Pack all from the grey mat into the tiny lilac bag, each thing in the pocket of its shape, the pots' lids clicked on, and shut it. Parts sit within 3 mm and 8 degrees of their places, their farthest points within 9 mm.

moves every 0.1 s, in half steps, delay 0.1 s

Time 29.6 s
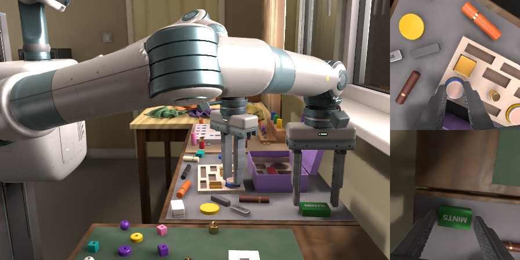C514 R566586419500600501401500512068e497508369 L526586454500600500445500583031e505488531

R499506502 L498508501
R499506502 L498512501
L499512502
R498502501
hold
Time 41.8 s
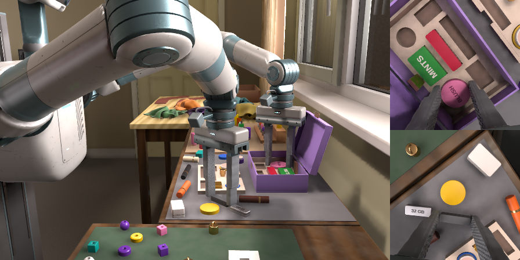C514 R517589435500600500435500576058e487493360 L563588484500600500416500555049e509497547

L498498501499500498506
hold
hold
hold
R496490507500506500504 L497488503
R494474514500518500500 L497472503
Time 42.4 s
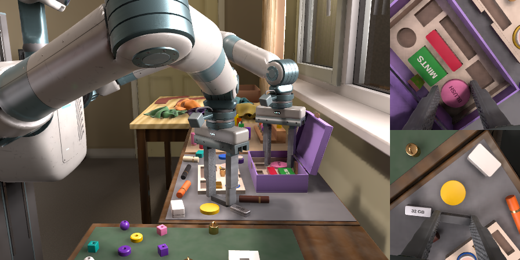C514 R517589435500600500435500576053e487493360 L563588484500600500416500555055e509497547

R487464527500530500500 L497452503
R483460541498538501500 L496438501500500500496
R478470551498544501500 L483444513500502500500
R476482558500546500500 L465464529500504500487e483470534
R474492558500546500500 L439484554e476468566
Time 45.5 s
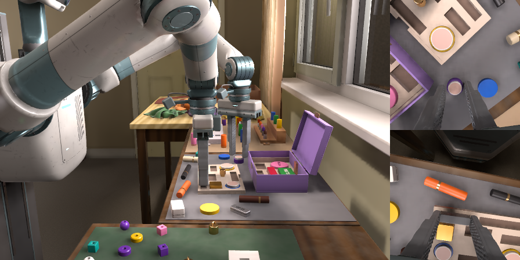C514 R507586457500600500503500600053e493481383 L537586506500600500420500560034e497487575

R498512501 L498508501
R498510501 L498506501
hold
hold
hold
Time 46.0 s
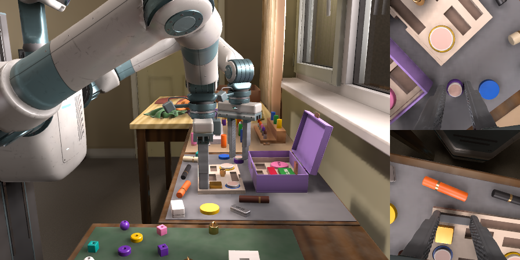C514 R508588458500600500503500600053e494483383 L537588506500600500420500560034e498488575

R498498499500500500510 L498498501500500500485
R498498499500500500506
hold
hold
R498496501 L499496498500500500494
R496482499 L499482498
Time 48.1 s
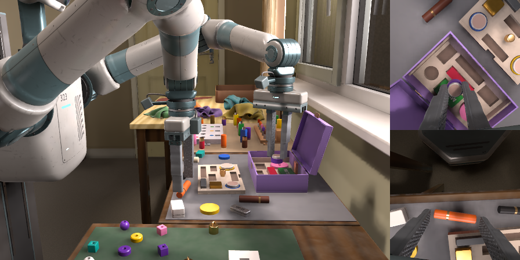C514 R495586452500600500527500596087e488476379 L558575464499600501421499561025e507491533

L527550446499502498500
L515536473
L505520494
hold
hold
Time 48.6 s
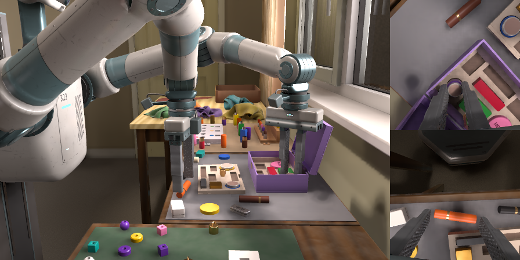C514 R495586452500600500527500596087e488476379 L563584454500600500422499562025e509501518

L498498501
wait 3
R499498502 L499498502
L497498505
hold
hold
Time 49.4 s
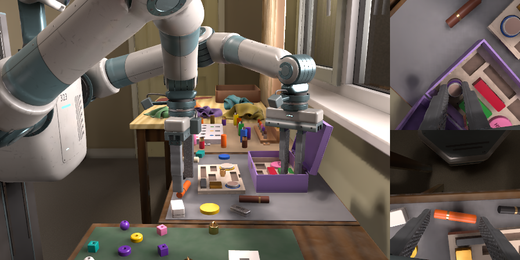C514 R495586452500600500527500596087e488476379 L563584454500600500422500562025e509502518

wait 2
R499500502
R499504502 L498498501
R499508502 L498502501
R498510501 L498506501
R498510501 L498510501
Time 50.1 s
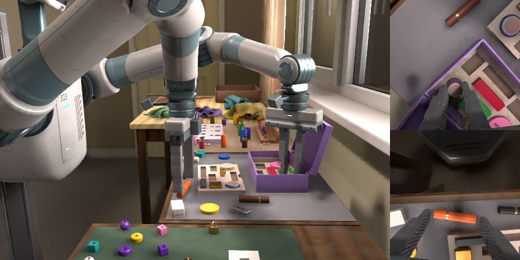C514 R495586452500600500527500596087e488476379 L563584454500600500422500562025e509501519

R498510501 L498512501
R499508502 L498510501
hold
hold
R498500501
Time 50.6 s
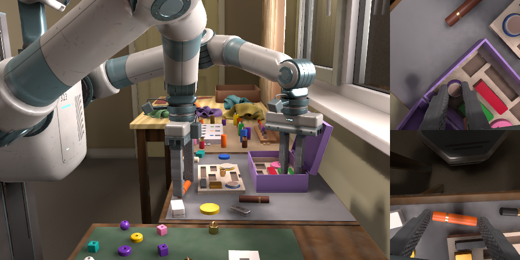C514 R495589452500600500527500596087e489477380 L563587454500600500422500562025e509503519

hold
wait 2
R498498501500500500484 L497498503499500498510
L497498503499500498505
hold
hold
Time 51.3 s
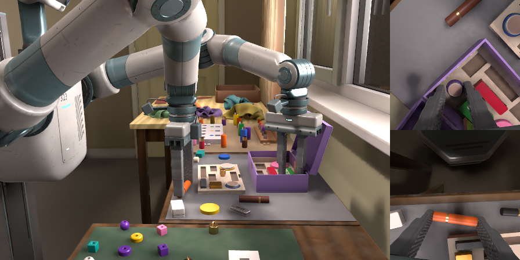C514 R495589452500600500527500596078e489478380 L563587454500600500422500562033e509503519

L498496501
L498484501
L497468503
L488450510500498500500
L475444522500494500500
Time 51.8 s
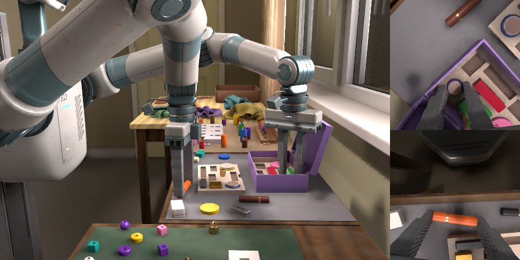C514 R495589452500600500527500596078e489478380 L563584454501600500422500562030e509502519

L450456542498490501500e489446560
L427474564498488501507
L411490579500486500500
L405496585501484502505
R499498502 L401498586501484502500e474448600
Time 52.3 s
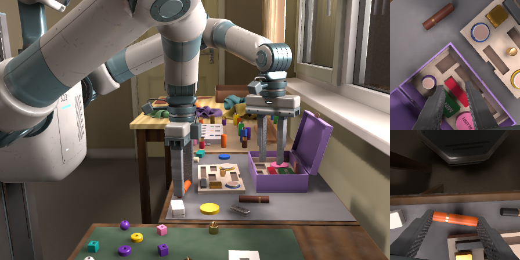C514 R495589452500600500527500596078e489478379 L548577467501600500416501555042e505487538

L401498586499484502506e469452597
L399500587501486502500e465454592
R498496501 L399500587501486502505e462460589
R503484503 L399500587501486502500e460464587
R514468506500498500500 L399500587501486502505e457468586
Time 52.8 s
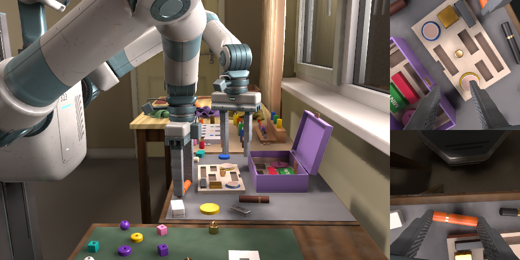C514 R495589452500600500527500596078e489478380 L530577484501600500411501546053e499478554

R542442514500494500500 L399502587501484502500e456472582
R570426525500490500500 L401510586501484502500e455478580
R595424532500488500500 L402526584501484502500e461486572
R610436538500488500500 L405542581501486502500
R617460540499488498500 L422542566501488502500
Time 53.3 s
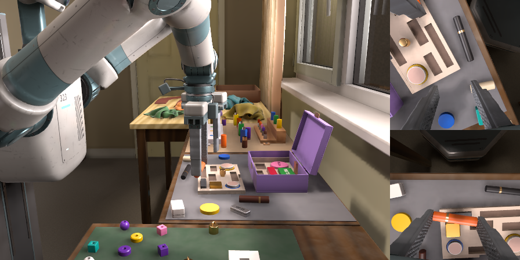C514 R508576456499600500521500598078e488475380 L509580502501600500407501536058e489471573

R619480541499488498500e537528554 L443532547501490502500
R618494539499488498500e541534559 L468516526501492502500
R618498539501488498500e542538563 L485506511
R613500537501488498500e539542561
R604504533501488498500
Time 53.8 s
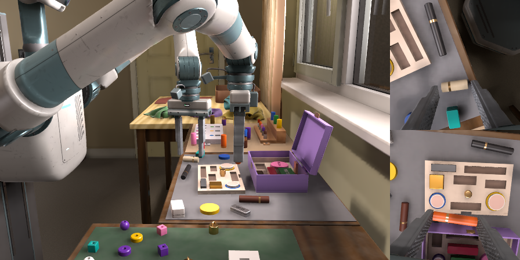C514 R533572465499600500512500599078e495481391 L500585510500600500405500530058e485471580

R579518526499490496500
R551536516499492496500
R525552507
R509558502
R502548499
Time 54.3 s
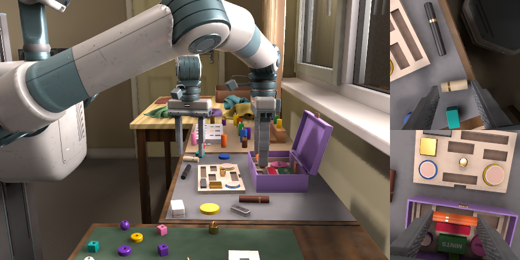C514 R547579469500600499506501600078e502490400 L500585510500600500405500530058e485472580

R498534499
hold
hold
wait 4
R497498497 L499500498
L499500496
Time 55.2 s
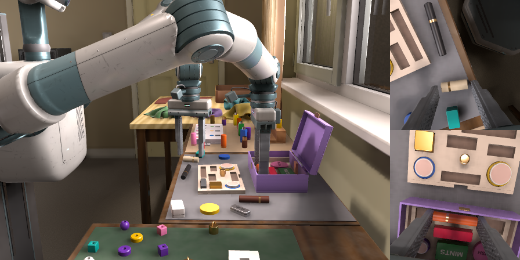C514 R547585469500600500506500600078e503494400 L500585510500600500405500530058e485472580

hold
hold
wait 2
L498500501
R500500500e502500506 L498502501
R500502500 L498506501
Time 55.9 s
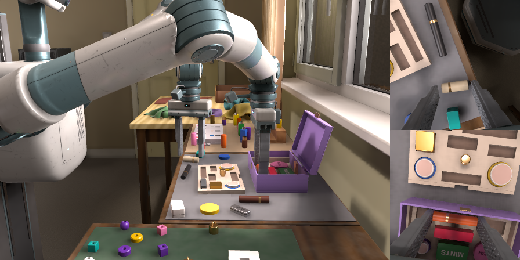C514 R547585469500600500506500600078e503494400 L500586510500600500405500530058e485472580

L498510501
R499504498 L498512499
R498506499 L498510499
R498510499 L498508499
R498512499 L498508499
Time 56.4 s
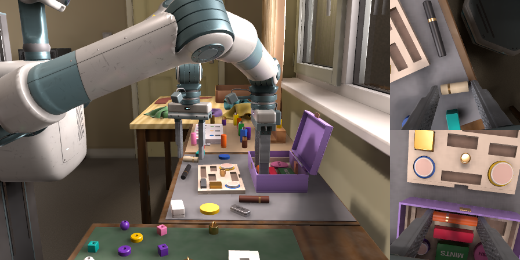C514 R547586469500600500506500600078e504493400 L500588510500600500405500530058e487473579

hold
R498504499
hold
hold
R500498500500500500510 L500498500500500500485
R500498500500500500506
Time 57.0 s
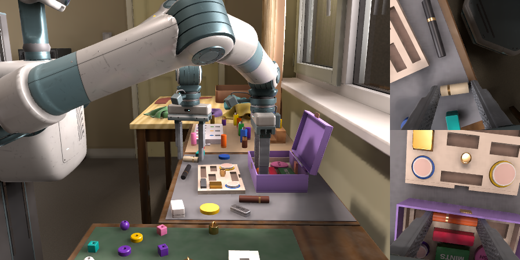C514 R547588469500600500506500600078e504494400 L499589510500600500405500530058e487473579

hold
R498498499 L498500499
L498498499500500500493
R498488499 L498490494500508500504
R498472499 L502476487500518500500
R498452499 L507466475500530500500
